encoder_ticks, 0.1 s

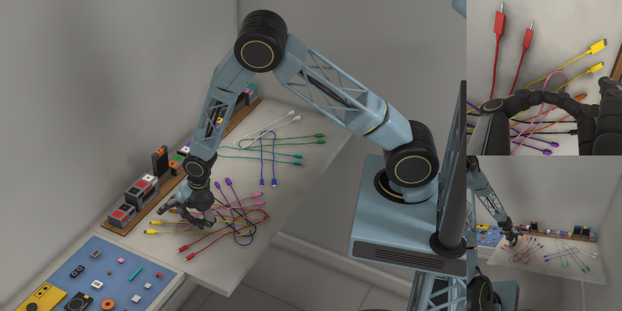R joints -11 47 -9 116 10 9 12, 675 10 849, 16 -8 -98, 94 -28 17, 0, tips 0 -12 159, 30 107 170, 0 7 161, -30 107 170. Torso joints 592. Base. Camera 116 1435 2290, 22 -76 -61, -96 -27 -2
1926,2577,1943,3369,2157,2152,2189,0,0,-12,159,30,107,170,0,7,161,-30,107,170,592,0,0,2048

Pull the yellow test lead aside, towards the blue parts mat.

1913,2533,1928,3375,2152,2192,2192,0,0,3,148,30,99,174,0,-18,143,-30,99,174,592,0,0,2048
